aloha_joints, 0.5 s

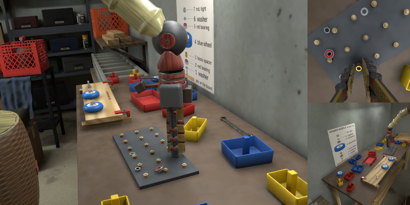R joints 34 25 30 77 0 47 -1, 560 -356 40, 0 0 -100, 55 84 0, 18. Torso joints 207. Base. Camera 274 -959 387, 35 88 -31, 92 -39 -7
[0.593, 0.441, 0.530, 1.352, -0.001, 0.817, -0.016, 0.14, 0.207, 0.000, 0.000, 0.000]

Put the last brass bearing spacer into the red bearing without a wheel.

[0.592, 0.441, 0.530, 1.351, -0.001, 0.818, -0.015, 0.05, 0.207, 0.000, 0.000, 0.000]
